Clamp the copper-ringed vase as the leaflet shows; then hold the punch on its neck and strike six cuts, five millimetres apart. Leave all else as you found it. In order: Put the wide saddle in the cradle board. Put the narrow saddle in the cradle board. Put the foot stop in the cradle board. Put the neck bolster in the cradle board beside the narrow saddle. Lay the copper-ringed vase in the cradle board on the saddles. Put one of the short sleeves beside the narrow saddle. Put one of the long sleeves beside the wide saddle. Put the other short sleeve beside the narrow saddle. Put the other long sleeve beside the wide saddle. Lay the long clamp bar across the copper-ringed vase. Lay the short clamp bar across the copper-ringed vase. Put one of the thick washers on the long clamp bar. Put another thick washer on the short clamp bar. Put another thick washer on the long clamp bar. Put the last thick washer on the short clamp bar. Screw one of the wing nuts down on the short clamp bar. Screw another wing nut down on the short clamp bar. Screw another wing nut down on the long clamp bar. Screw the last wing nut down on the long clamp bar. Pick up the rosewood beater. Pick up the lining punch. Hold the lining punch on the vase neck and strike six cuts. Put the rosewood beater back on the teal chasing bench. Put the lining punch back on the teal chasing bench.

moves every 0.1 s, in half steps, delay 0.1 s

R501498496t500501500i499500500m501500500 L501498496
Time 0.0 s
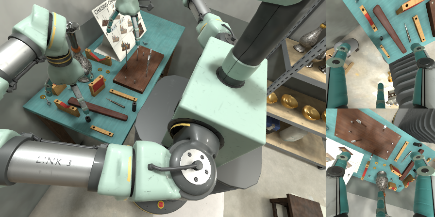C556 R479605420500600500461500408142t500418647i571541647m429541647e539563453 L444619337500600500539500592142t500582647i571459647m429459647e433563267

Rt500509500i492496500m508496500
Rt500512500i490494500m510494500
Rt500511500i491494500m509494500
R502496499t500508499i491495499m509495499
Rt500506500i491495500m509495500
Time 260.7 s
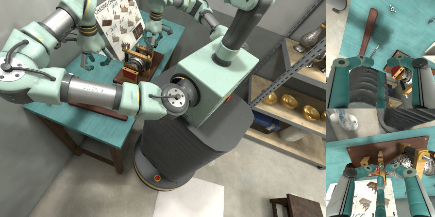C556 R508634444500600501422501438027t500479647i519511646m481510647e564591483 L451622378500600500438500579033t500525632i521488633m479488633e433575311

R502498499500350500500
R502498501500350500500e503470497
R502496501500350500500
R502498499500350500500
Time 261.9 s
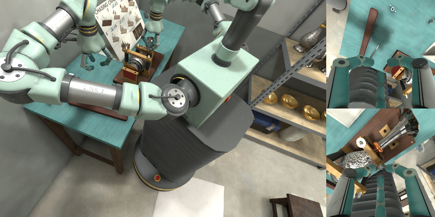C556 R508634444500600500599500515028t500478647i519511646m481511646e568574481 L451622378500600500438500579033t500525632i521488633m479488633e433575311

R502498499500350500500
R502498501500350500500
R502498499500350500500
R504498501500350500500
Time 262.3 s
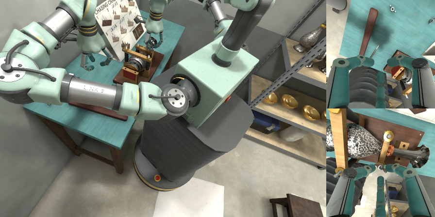C556 R508634444500600500551500586028t500478647i519511646m481511646e568570480 L451622378500600500438500579033t500525632i521488633m479488633e433575311

R504498499500350500500
R502498501500348500500
R502498499500356500500
R502496501500398500500
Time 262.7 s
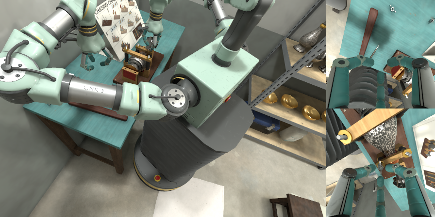C556 R508634444500600500467500594028t500478647i519511646m481511646e569567479 L451622378500600500438500579033t500525632i521488633m479488633e433575311

R502498499500446500500
hold
R502498499
hold
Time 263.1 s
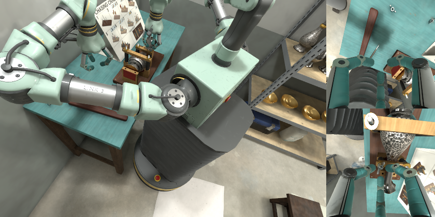C556 R508634444500600500429500570028t500478647i519511646m481511646e569565479 L451622378500600500438500579033t500525632i521488633m479488633e433575311

R502500499500500500500
R502514501500496500500
R502528501500492500500
R502534501500492500500
R502528499t500504500i497498500m503498500
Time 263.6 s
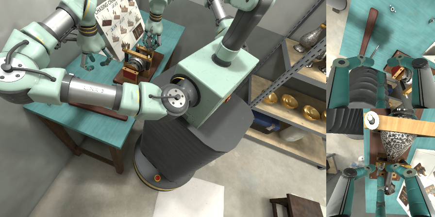C556 R508636444500600500427500569028t500478647i519511646m481511646e568566479 L451622378500600500438500579033t500525632i521488633m479488633e433575311

R502516501t500505500i496498500m504498500
Rt500505500m504498500
Rt500505500i496498500m504498500
R504500499500506500500t500505500i496498500m504498500
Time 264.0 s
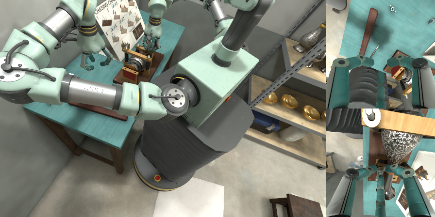C556 R508640445500600500426500567020t500482647i516509646m484509646e568568480 L451622378500600500438500579033t500525632i521488633m479488633e433575311

R504498499500522500500t500501500i496498500m504497500
R502498499500546500500i500499500m504497500
R502498499500584500500i501500500m505496500
R502500499500618500500m505495499
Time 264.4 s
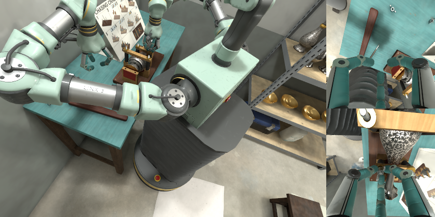C556 R508640445500600500433500575015t500484647i513508647m487509648e568569480 L451622378500600500438500579033t500525632i521488633m479488633e433575311

R504500499499640502500m506494499
R502498499499648502500m506493499
R503498497499650502500m506493498e498534508
R501498496500650500500t500505498i495497498m505492496
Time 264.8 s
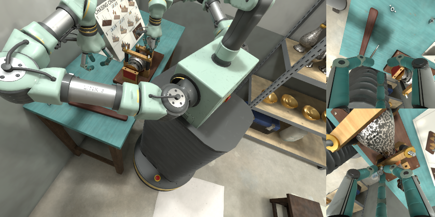C556 R508640445500600500500500600015t500484647i514508647m491510649e568572481 L451622378500600500438500579033t500525632i521488633m479488633e433575311

R501500496500650500500t500510495i489493494m511488491
R499498498500650500500t500515493i483490490m517484486
R499498498502650501500t500515492m518484486
R499498498501650502500m516484487
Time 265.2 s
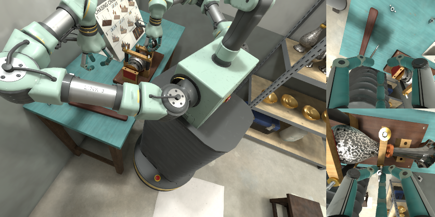C556 R509641445501600500576500565010t500485646i511506645m493509648e568577482 L451622378500600500438500579033t500525632i521488633m479488633e433575311

R498498499501650502500m516483487
R498498499501650502500t500514493
R498498501500650500500m515482487
R499498502500650500500
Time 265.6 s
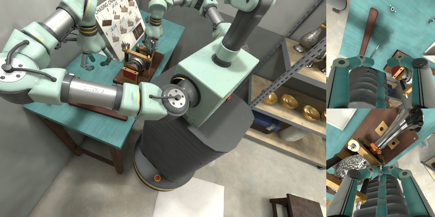C556 R509641444500600500599500484010t500485646i510506645m494510647e567582483 L451622378500600500438500579033t500525632i521488633m479488633e433575311

R499498502500652500500
R499498502502652501500e493542502
R499498502502652501500
R501498502502650501500
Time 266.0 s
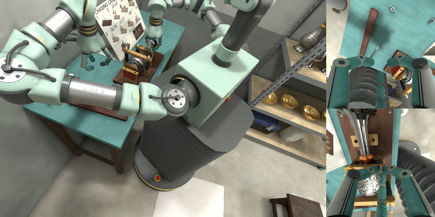C556 R508641444500600500551500414010t500485646i510507645m493510647e566587483 L451622378500600500438500579033t500525632i521488633m479488633e433575311

R501498502502650501500m515481487
R503498503502650501500
R503498503500652500500
R503498503499652502500
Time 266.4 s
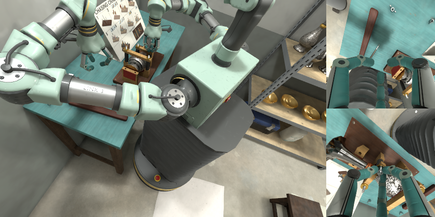C556 R508641444500600500467500405010t500485646i510506645m493510647e565594483 L451622378500600500438500579033t500525632i521488633m479488633e433575311

R505498504499652502500i487491491m514480487
R506498502500642500500e489544493
R506498502500602500500
R506498502500556500500
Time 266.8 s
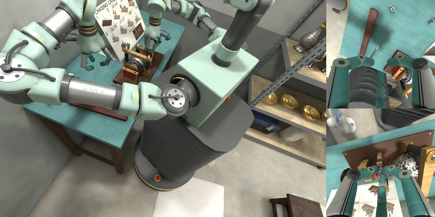C556 R508641444499600500407500464010t500485646i510506645m493510647e564601482 L451622378500600500438500579033t500525632i521488633m479488633e433575311

hold
hold
hold
R506492500t500511495i490493494m513488491
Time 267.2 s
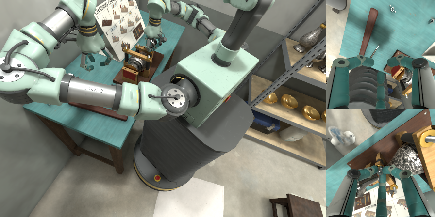C556 R508641444499600500401500488010t500485646i510506645m493509647e563603482 L451622378500600500438500579033t500525632i521488633m479488633e433575311

R506484500t500504498i497498498m504494497
R506466500t500499500i501500500m499500500
R504452499500498500500t500498500i502501500m498500500
R504456499500486500500t500496500i503501500m497500500
R504474499500468500500t500495500i504502500m495501500
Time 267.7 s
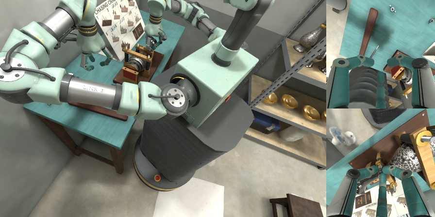C556 R508637444500600500401500487012t500485646i511507645m493511648e563601482 L451622378500600500438500579033t500525632i521488633m479488633e433575311

R502492501500428500500t500495500i505503500m489503499
R502498501500390500500i505503501m490502499
R502498501500362500500m493500499
R502496499500352500500m497499500
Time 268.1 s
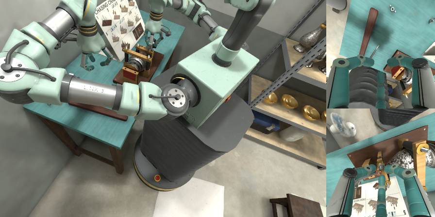C556 R508634444500600500411500455024t500479646i516510646m484512647e563596482 L451622378500600500438500579033t500525632i521488633m479488633e433575311

R502496499500350500500
R502498499500350500500
R502498501500350500500i501500500e506468500
R504498501500350500500
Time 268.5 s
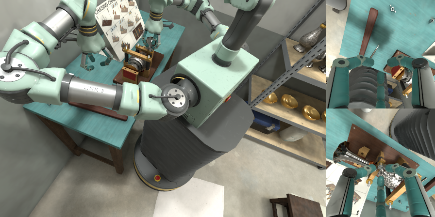C556 R508634444500600500476500403027t500478646i518511646m481512647e565589483 L451622378500600500438500579033t500525632i521488633m479488633e433575311

R504496501500350500500
R504498499500348500500
R502496499500348500500
R502498499500348500500
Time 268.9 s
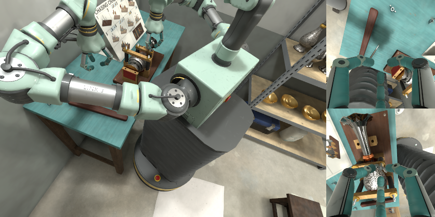C556 R508634445500600500559500420028t500478646i519511646m481511647e567583483 L451622378500600500438500579033t500525632i521488633m479488633e433575311

R502498499500350500500
R502498499500350500500
R502498499500350500500
R502496499500350500500
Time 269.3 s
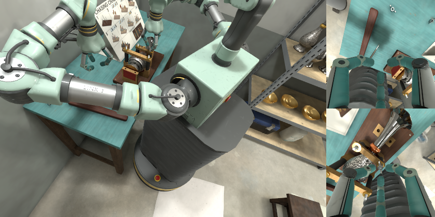C556 R508634444500600500600500494028t500478646i519511646m481511647e567577482 L451622378500600500438500579033t500525632i521488633m479488633e433575311

R502496501500350500500
R502496499500350500500
R502498501500348500500
R502498501500348500500
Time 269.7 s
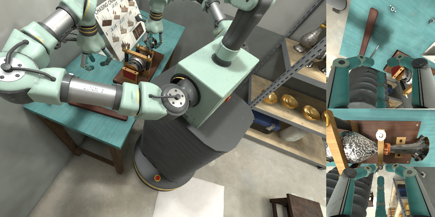C556 R508634444500600501568499573028t500478646i519511646m481511647e568572481 L451622378500600500438500579033t500525632i521488633m479488633e433575311

R502498501498348499500
R502498499498350499500
R502498499500350500500
R502498499500358500500
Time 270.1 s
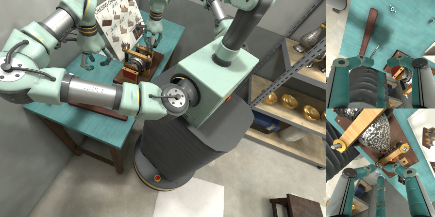C556 R508634445500600500487500599028t500478646i519511646m481511647e568568480 L451622378500600500438500579033t500525632i521488633m479488633e433575311

R504498499500398500500
R502496501500444500500
hold
hold
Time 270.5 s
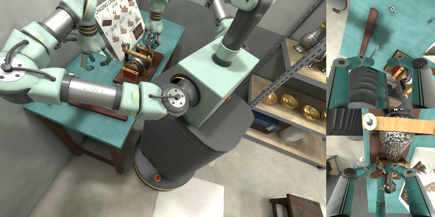C556 R508634444500600500429500571028t500478646i519511646m481511647e569566479 L451622378500600500438500579033t500525632i521488633m479488633e433575311

R502498499
R502500499500498500500
R502510499500476500500
R504522499500454500500
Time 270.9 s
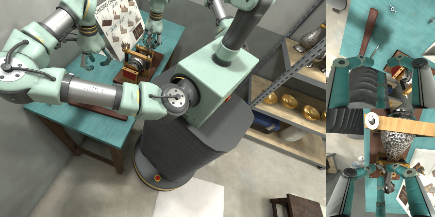C556 R508634445500600500427500569028t500478646i519511646m481511647e569566479 L451622378500600500438500579033t500525632i521488633m479488633e433575311

R504534499500454500500
R502536499t500504500i497498500m504497500
R502526499i496498500
Rt500504500m505497500
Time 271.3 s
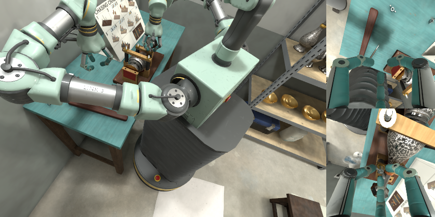C556 R508640445500600500414500551024t500480646i518510646m483510647e568568480 L451622378500600500438500579033t500525632i521488633m479488633e433575311

R502502499500502500500t500504500i496498500m505497500
R502498499500506500500t500499500i496498500m505497500
R502498499500524500500i496498500m506497499
R502498499500546500500t500501500i499500500m502499499e499516504
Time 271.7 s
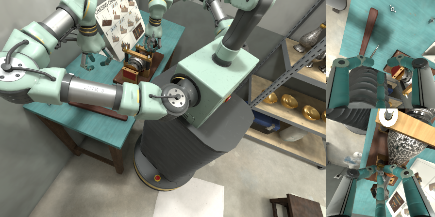C556 R508641444500600500415500553017t500482647i514508647m486507648e568569480 L451622378500600500438500579033t500525632i521488633m479488633e433575311

R502498499500582500500t500507498i494496496m508496495
R502498499499612502500t500512495i487493492m514492491
R501498498499634502500t500515493i482490489m518489488
R501496498499642502500i483491490
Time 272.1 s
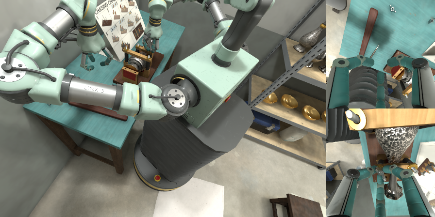C556 R508641445500600500449500586012t500485646i513507646m488506646e568571480 L451622378500600500438500579033t500525632i521488633m479488633e433575311

R501496498500644500500
R501496498500644500500t500511494i484490490
R501496498502644501500m517491490
R500496500502644501500
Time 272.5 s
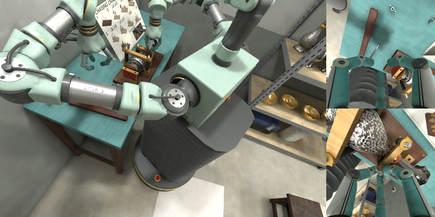C556 R508641444500600500529500596011t500486645i513507646m489505646e568575482 L451622378500600500438500579033t500525632i521488633m479488633e433575311

R500496500502644501500
R500496500499644502500
R500496500499644502500e496536505
R500496500499644502500
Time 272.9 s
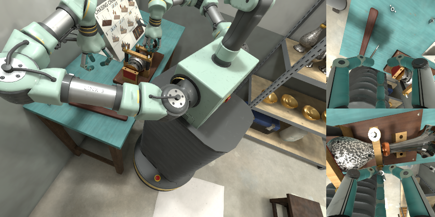C556 R508641444500600500591500542011t500486645i513507646m489506646e567579482 L451622378500600500438500579033t500525632i521488633m479488633e433575311

R499496502500644500500
R501496502502644501500
R501496502502644501500
R502498501502644501500
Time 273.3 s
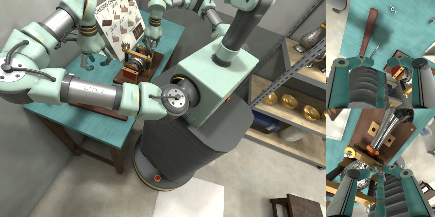C556 R508641444500600500592500461011t500486645i513507646m489506646e567585483 L451622378500600500438500579033t500525632i521488633m479488633e433575311

R503498503500644500500
R503498503500644500500
R504498501500644500500e494544500
R504498501502646501500
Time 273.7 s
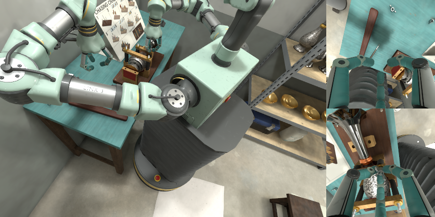C556 R508641444500600500534500406011t500486645i513507646m490506646e566591483 L451622378500600500438500579033t500525632i521488633m479488633e433575311

R506498502502646501500
R506498502500644500500
R506498500500644500500
R506498500500644500500e493530496
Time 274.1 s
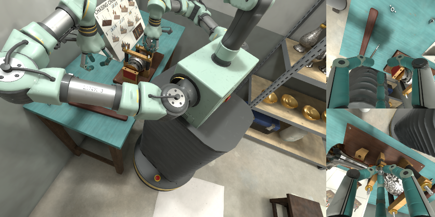C556 R508641445500600500452500412011t500486645i513507646m490506646e565598483 L451622378500600500438500579033t500525632i521488633m479488633e433575311

R507498498500644500500
R507498498500636500500i482493490m514490490 L504496499
R507498496500598500500
Ri480494490m512489491
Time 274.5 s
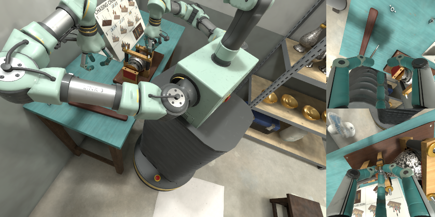C556 R508641445499600500403499474012t500486645i515505646m492507646e564603482 L451622378500600500438500579033t500525632i521488633m479488633e433575311

R506498493501518498500
hold
Ri479495489m511488491
R504496493t500509496i485495493m509491494
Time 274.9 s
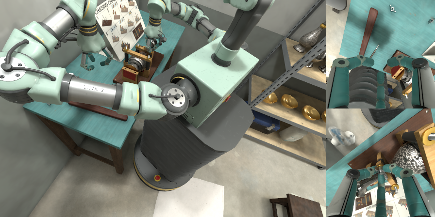C556 R508641445499600501401500489011t500486645i515505646m492507645e563604482 L451622378500600500438500579033t500525632i521488633m479488633e433575311

R504492493t500503499i494499498m503497498
R504484493t500499500i501500500m500501500
R504468493t500498500i502501500m498502500
R504452493500498500500t500497500i502501500m497502500
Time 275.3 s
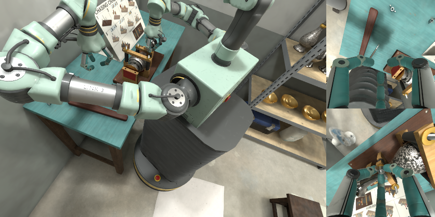C556 R508641445500600501401500489014t500484646i517506647m491507646e563604482 L451622378500600500438500579033t500525632i521488633m479488633e433575311

R504458493500486500500t500497499i503502500m496502500
R504472493500466500500t500496499i502503500m493503501
R501490496498428499500t500497500m493503501
R502496501500392500500i500502500
